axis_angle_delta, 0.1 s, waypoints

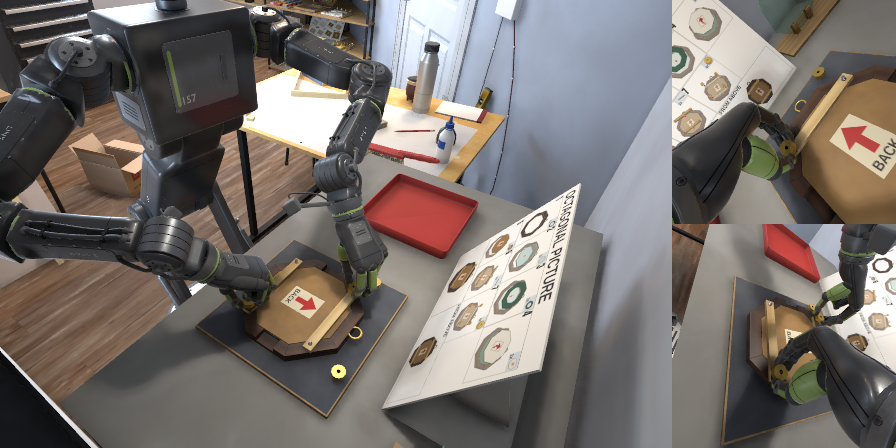R 458 -201 54, 0 0 -100, 35 94 0, 16, tips 15 30 124, 24 62 126, 7 61 124, -10 42 56, -22 42 51. L 578 -38 54, 0 0 -100, -96 27 0, 16, tips 15 -32 124, 24 -63 125, 7 -62 125, -10 -42 56, -22 -42 51. Base. Camera 876 -457 632, -50 59 -64, 75 67 4

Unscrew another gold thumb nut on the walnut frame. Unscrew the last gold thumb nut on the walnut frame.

right position: 0.0 0.1 0.0; rotation: 0.00 0.00 1.00 38.0; gripper: 0.2; thumb: 0.1 1.5 -0.4; index: -0.2 -1.0 -0.3; middle: 0.0 -0.6 -0.2; ring: -0.1 0.2 -0.1; little: 0.0 0.0 0.0
left position: 0.1 0.0 0.0; rotation: 0.00 0.00 1.00 36.1; gripper: 0.2; thumb: 0.3 -1.6 -0.5; index: -0.2 0.8 -0.2; middle: 0.0 0.7 -0.3; ring: 0.1 0.1 0.1; little: 0.0 0.0 0.0
base: 0.0 0.0 0.0
